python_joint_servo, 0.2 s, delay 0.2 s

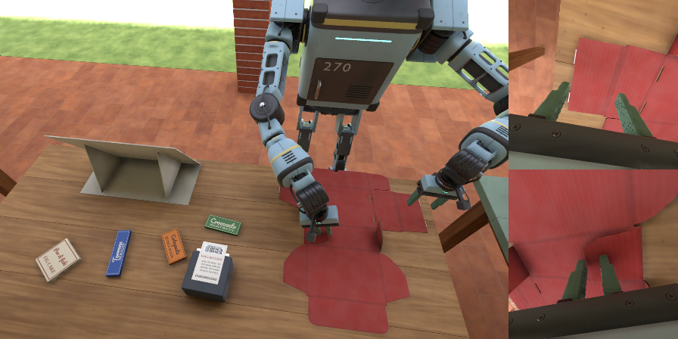R joints 79 9 -73 46 80 -70 30, 594 -52 26, 0 34 -94, 2 -94 -34, 21. L joints 80 50 -80 98 76 -78 47, 473 267 72, 1 -9 -100, 1 -100 9, 70. Torso joints 483. Base. Camera 1016 -225 867, -61 -8 -79, -13 99 0
right.servo_j([1.387, 0.156, -1.277, 0.802, 1.399, -1.218, 0.522])
right.gripper.move(0.021)
left.servo_j([1.395, 0.880, -1.392, 1.711, 1.323, -1.365, 0.824])
left.gripper.move(0.070)
torso.move(0.483)
base.move(0.000, 0.000, 0.000)

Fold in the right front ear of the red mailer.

right.servo_j([1.377, 0.144, -1.277, 0.771, 1.400, -1.204, 0.501])
right.gripper.move(0.022)
left.servo_j([1.306, 0.859, -1.419, 1.637, 1.253, -1.276, 0.789])
torso.move(0.482)
base.move(0.000, 0.000, -0.001)
